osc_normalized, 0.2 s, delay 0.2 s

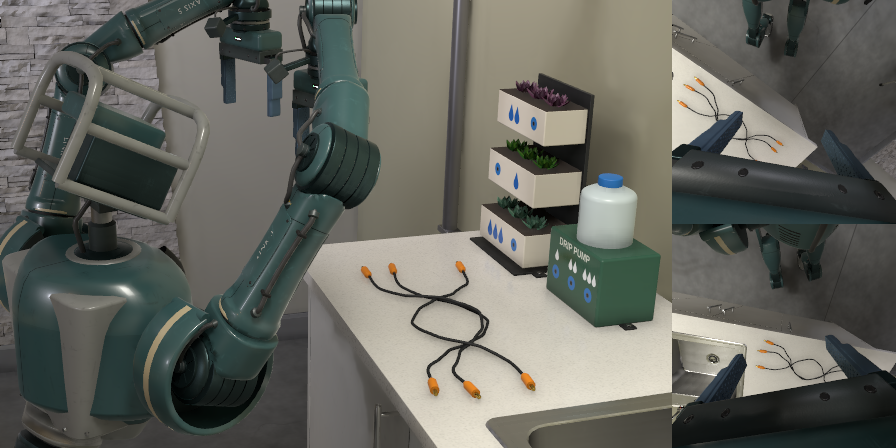R 328 -127 377, 0 0 -100, 0 100 0, 110. L 390 142 402, 0 0 -100, 0 100 0, 110. Base. Camera -640 -1242 791, 62 71 -33, 75 -66 2

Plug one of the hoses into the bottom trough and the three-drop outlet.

[0.000, 0.000, 0.000, 0.000, 0.000, 0.000, -1.00, 0.000, 0.000, 0.000, 0.000, 0.000, 0.000, -1.00, 0.119, 0.130, -0.063]
